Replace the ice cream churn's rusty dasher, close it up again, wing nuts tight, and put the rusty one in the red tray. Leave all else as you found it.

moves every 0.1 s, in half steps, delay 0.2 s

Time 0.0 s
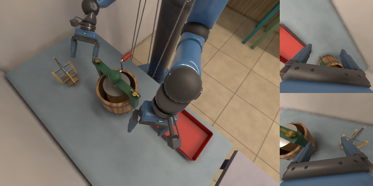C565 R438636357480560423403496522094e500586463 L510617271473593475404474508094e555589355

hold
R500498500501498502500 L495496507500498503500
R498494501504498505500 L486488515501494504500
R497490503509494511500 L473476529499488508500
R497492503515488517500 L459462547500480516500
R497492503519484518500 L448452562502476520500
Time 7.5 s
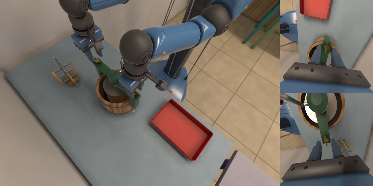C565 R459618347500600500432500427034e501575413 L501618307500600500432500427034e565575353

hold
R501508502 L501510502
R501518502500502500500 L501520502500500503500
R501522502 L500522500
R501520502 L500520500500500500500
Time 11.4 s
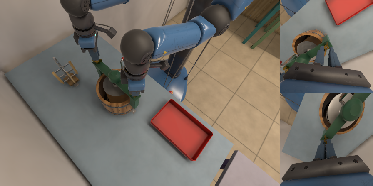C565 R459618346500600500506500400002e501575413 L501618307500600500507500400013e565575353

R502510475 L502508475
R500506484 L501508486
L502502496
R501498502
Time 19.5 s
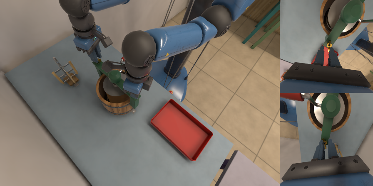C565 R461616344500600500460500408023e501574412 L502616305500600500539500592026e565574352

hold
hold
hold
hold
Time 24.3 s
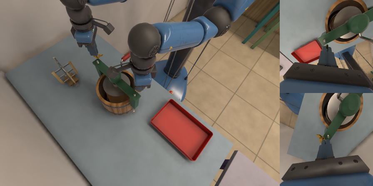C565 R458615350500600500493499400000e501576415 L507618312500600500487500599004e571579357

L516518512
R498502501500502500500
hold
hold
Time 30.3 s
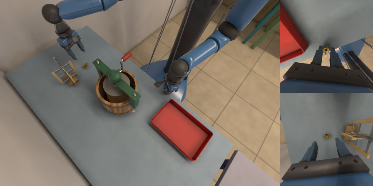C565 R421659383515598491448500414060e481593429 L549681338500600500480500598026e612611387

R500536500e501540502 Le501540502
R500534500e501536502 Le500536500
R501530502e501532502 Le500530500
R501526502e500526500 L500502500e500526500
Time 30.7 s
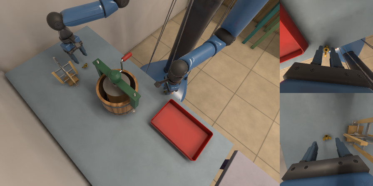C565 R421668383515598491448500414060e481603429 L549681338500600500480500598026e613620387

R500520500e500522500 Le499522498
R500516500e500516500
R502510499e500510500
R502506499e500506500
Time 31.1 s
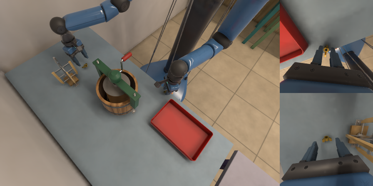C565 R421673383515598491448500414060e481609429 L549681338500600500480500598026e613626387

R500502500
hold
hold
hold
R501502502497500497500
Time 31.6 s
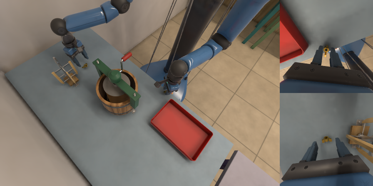C565 R421674383515598491448500414060e481610429 L549681338500600500480500598026e613627387

R498504501496500493500
R495504504494500487500
R494506505490500482500
R494510502490500482500
R499514498492500488500
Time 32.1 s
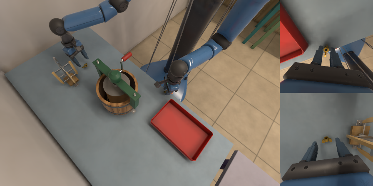C565 R421675383520597488448500414060e478608429 L549681338500600500480500598026e613627387

R507522496
R513530494499500498500
R510530494
R507522496
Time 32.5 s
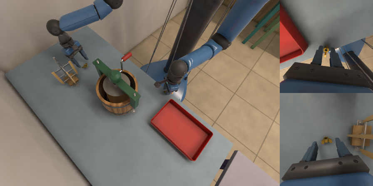C565 R421678383529594482448500414060e473604428 L549681338500600500480500598026e613627387

R504512499
hold
R500500500
R500500500500500500460
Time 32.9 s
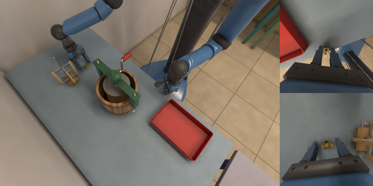C565 R423684382529594482448500414060e473604428 L549681338500600500480500598026e613627387

R500500500500500500460
R500498500500500500460
hold
R500500500500500500460
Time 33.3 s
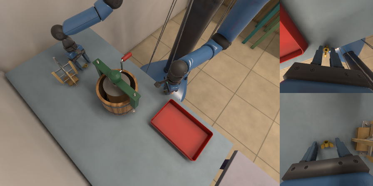C565 R423684382529594482448500414059e473604427 L549681338500600500480500598026e613627387

R500500500500500500460
hold
hold
hold
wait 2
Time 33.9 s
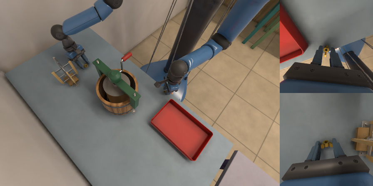C565 R423684382529594482448500414040e473604427 L549681338500600500480500598026e613627387

hold
hold
R499500498
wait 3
R500488500
R501478502500502500500
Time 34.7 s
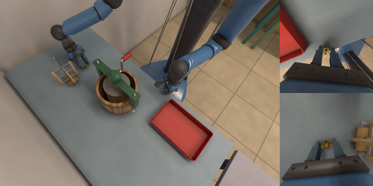C565 R422684382529594482448500414040e472603427 L549681338500600500480500598026e613627387

R504472502501512502500
R510474502504522502500
R520482501505528503500
R530490503505534503500
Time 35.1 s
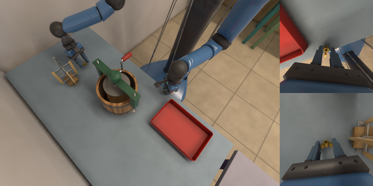C565 R423679382527594481443500418040e475606429 L549681338500600500480500598026e613627387

R539500505505536503500
R546506504504536502500
R552508505503536503500
R553508506503536503500
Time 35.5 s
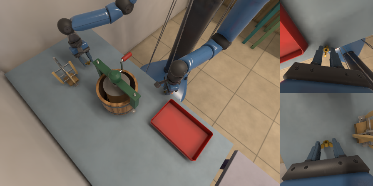C565 R430678383520596479424502435040e486614433 L549681338500600500480500598026e613627387

R558508505501536502500
R561508505501536502500
R562506504501536502500
R562502504498538501500
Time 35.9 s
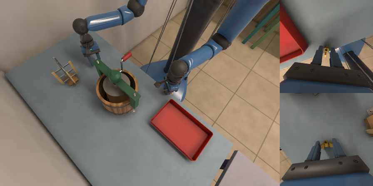C565 R442679384512596476409501459040e501622439 L549681338500600500480500598026e613627387

R562498504498538501500
R562498504498536501500
R561496503496536501500
R561494503496536501500
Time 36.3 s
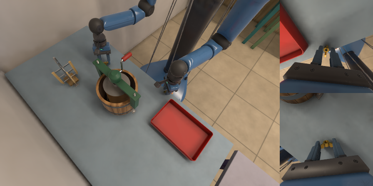C565 R456679385503597474401499486040e516626447 L549681338500600500480500598026e613627387

R557492501496536501500
R552494499494536500500
R545500500494536500500
R535506501492534499500
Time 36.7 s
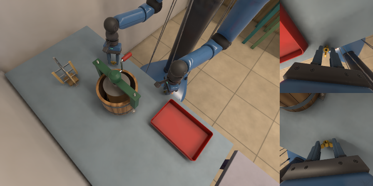C565 R469678385494596471401498514040e528628456 L549681338500600500480500598026e613627387

R521512500493528501500
R510518499496522498500
R503522500
R501522502500502500520
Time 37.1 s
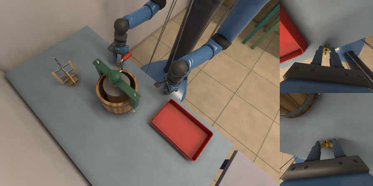C565 R475680385487594469407499537040e534627464 L549681338500600500480500598026e613627387

R500514500
hold
hold
hold
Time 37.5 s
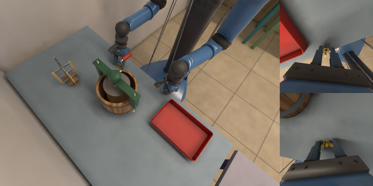C565 R475684385486594469408500540049e535627464 L549681338500600500480500598026e613627387

hold
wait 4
R501488504
R504476507
R505470509496500501500
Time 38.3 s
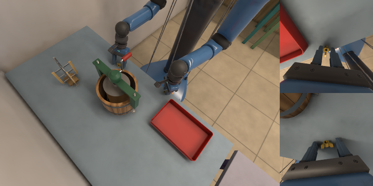C565 R476683385486594469408500539060e535627464 L549681338500600500480500598026e613627387

R505470509493500504500
R504480507485502508500
R502490506477502510500
R504498507471500512500
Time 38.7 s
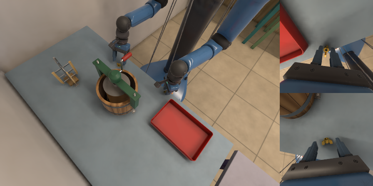C565 R477677387484592465408500540060e537626467 L549681338500600500480500598026e613627387

R505502509468500515500
R508504515466500516500
R510504520466500516500
R511502525468500515500
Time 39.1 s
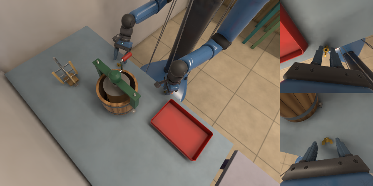C565 R477677388476580446408499540060e547623475 L549681338500600500480500598026e613627387

R512498526467500513500
R510496526468502512500
R503496516481502509500
hold
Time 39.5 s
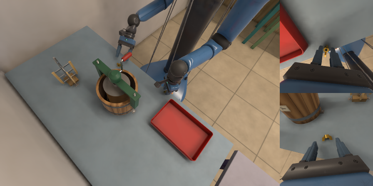C565 R480677394468561428409500541060e560618480 L549681338500600500480500598026e613627387

R502500499
hold
hold
hold
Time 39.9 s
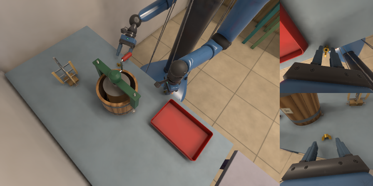C565 R480677395466557425409499541060e564617479 L549681338500600500480500598026e613627387

R500500500
Re497494497 L500500500e500492500
Re496486495 L500502500e501484502
R500502500e495482497 Le501480502
Re493482495 Le500476500
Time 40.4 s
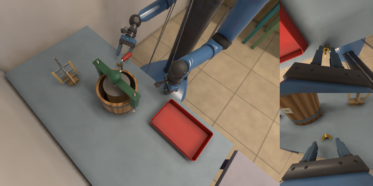C565 R480677395466557425409499541060e564616478 L549681338500600500480500598026e613627387

Re492478494 Le500472500
Re489474494 Le500468500
Re488472492 Le499464498
Re488468492 Le499462498
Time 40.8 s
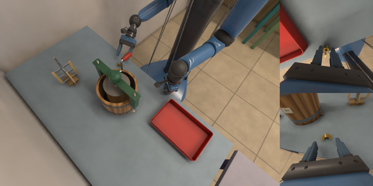C565 R480677395466557425409499541060e563612478 L549682338500600500480500598026e613621387

Re486468491 Le497460497
Re484468490 Le496460498
Re484468490 Le495460497
Re482468489 Le495460497
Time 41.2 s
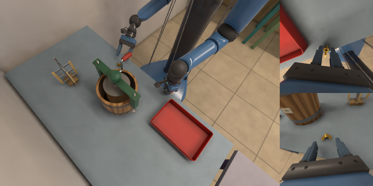C565 R480677395466557425409499541060e560605476 L549682338500600500480500598026e612613387

Re482468489 Le493460495
Re481468487 Le493460495
Re480468486 Le492460494
Re480468486 Le491460492
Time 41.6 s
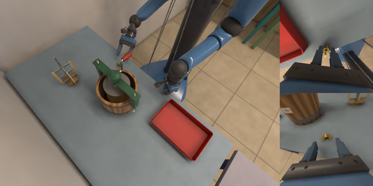C565 R480677395466557425409499541060e556598473 L549682338500600500480500598026e611604386

Re480470486 Le491462492
Re482474489 L500498500e492468494
R500498500e484480490 Le493474495
Re488484492 Le495480497
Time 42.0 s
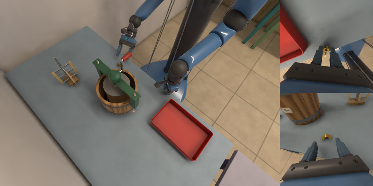C565 R480677395466557425409499541060e551591471 L549682338500600500480500598026e609595384

Re490488495 Le497484497
L500498500
hold
hold
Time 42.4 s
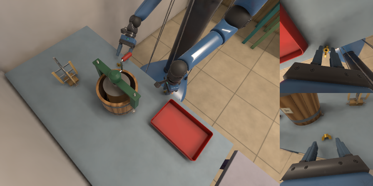C565 R480677395466557425409499541060e548587469 L549682338500600500480500598026e607591383

hold
R501498502496500501500
R501498502491500502500
R503496503488500505500
R501496504484500506500
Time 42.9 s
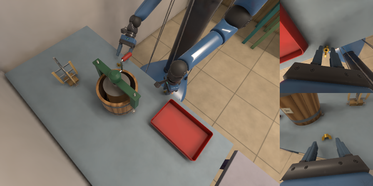C565 R480677395466556424409499541060e549587469 L549682338500600500480500598026e607591383

R501496504483500507500
R500496503485500508500
R497502497
R495506491497500500500
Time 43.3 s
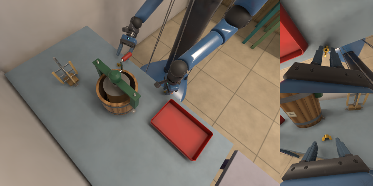C565 R481677396463545419409500541060e548588466 L549681338500600500480500598026e607591383

R495504491
R499500496
hold
hold
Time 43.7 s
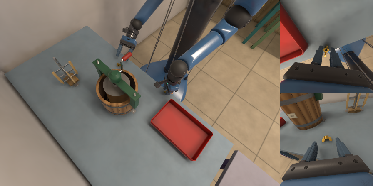C565 R480677395463542417409500541060e545589464 L549681338500600500480500598026e607591383

hold
R495504491
R491510481
R488514474
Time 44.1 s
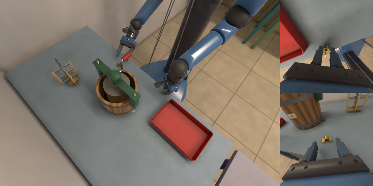C565 R480677395463542417409500541060e545588464 L549681338500600500480500598026e607591383

R488516471503498500500
R489514472
R492510478500500500500e467500484
R495506488
